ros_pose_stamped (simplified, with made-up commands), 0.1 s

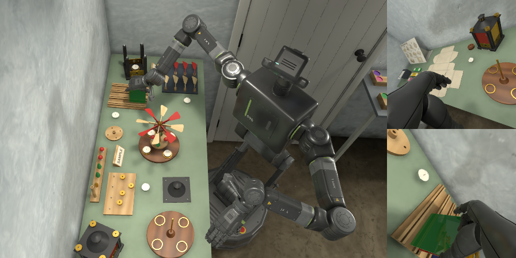R 222 -656 85, -28 -30 -91, 75 -66 -1, 72, tips 15 -13 123, 15 106 123, 6 43 74, -10 40 66, -21 39 59. L 484 203 287, 0 0 -100, -100 0 0, 96, tips 15 12 123, 21 -106 124, 4 -106 125, -13 -107 122, -28 -104 102. Base. Camera 939 374 1521, -45 -37 -81, -74 67 10
right_pose: {position: {x: 0.2216, y: -0.6557, z: 0.0846}, orientation: {x: 0.891, y: 0.404, z: -0.192, w: 0.081}}
right_gripper: {position: 0.0724}
right_thumb: {thumb_x: 0.0148, thumb_y: -0.0127, thumb_z: 0.1227}
right_index: {index_x: 0.0153, index_y: 0.1061, index_z: 0.1235}
right_middle: {middle_x: 0.0060, middle_y: 0.0433, middle_z: 0.0738}
right_ring: {ring_x: -0.0100, ring_y: 0.0400, ring_z: 0.0657}
right_little: {little_x: -0.0211, little_y: 0.0388, little_z: 0.0592}
left_pose: {position: {x: 0.4839, y: 0.2028, z: 0.2867}, orientation: {x: 0.707, y: -0.707, z: -0.001, w: 0.000}}
left_gripper: {position: 0.0960}
left_thumb: {thumb_x: 0.0151, thumb_y: 0.0120, thumb_z: 0.1231}
left_index: {index_x: 0.0211, index_y: -0.1057, index_z: 0.1242}
left_middle: {middle_x: 0.0040, middle_y: -0.1062, middle_z: 0.1253}
left_ring: {ring_x: -0.0125, ring_y: -0.1069, ring_z: 0.1215}
left_little: {little_x: -0.0281, little_y: -0.1044, little_z: 0.1022}
base: {forward: 0.0000, left: 0.0000, turn_left: 0.000}

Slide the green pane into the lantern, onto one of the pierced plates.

right_pose: {position: {x: 0.2224, y: -0.6551, z: 0.0842}, orientation: {x: 0.899, y: 0.387, z: -0.189, w: 0.081}}
right_gripper: {position: 0.0625}
right_thumb: {thumb_x: 0.0148, thumb_y: -0.0057, thumb_z: 0.1247}
right_index: {index_x: 0.0153, index_y: 0.0961, index_z: 0.1255}
right_middle: {middle_x: 0.0060, middle_y: 0.0433, middle_z: 0.0739}
right_ring: {ring_x: -0.0100, ring_y: 0.0398, ring_z: 0.0658}
right_little: {little_x: -0.0208, little_y: 0.0387, little_z: 0.0593}
left_pose: {position: {x: 0.4841, y: 0.2028, z: 0.2866}, orientation: {x: 0.707, y: -0.707, z: -0.001, w: 0.000}}
base: {forward: 0.0001, left: 0.0001, turn_left: 0.000}
